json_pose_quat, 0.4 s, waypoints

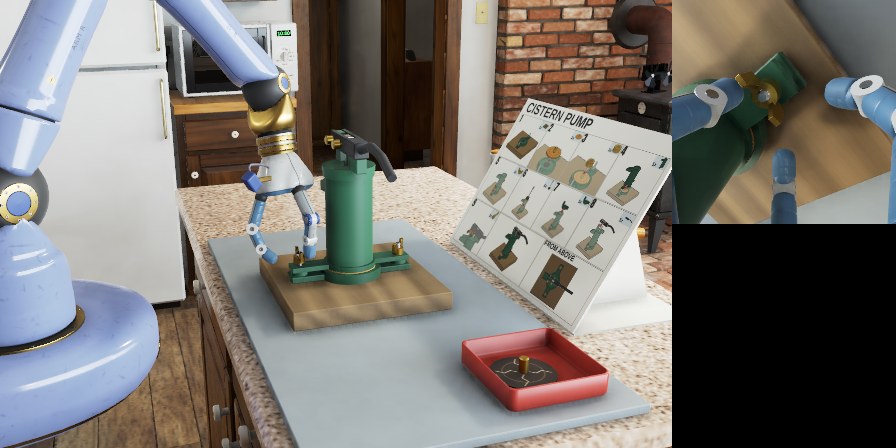R 451 129 991, 9 -27 -96, -29 91 -28, 60, tips 0 -38 146, 33 19 147, -33 19 146. Base. Camera 193 -940 1377, 28 91 -30, 96 -29 -2
{"arm": {"position": [0.451, 0.129, 0.991], "rotation": [0.022, -0.153, 0.978, -0.141], "gripper": 0.060, "thumb": [0.000, -0.038, 0.146], "index": [0.033, 0.019, 0.147], "middle": [-0.033, 0.019, 0.146]}, "base": [0.000, 0.000, 0.000]}

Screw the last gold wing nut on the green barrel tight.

{"arm": {"position": [0.418, 0.150, 0.990], "rotation": [0.022, -0.154, 0.978, -0.140], "thumb": [0.000, -0.037, 0.146]}}
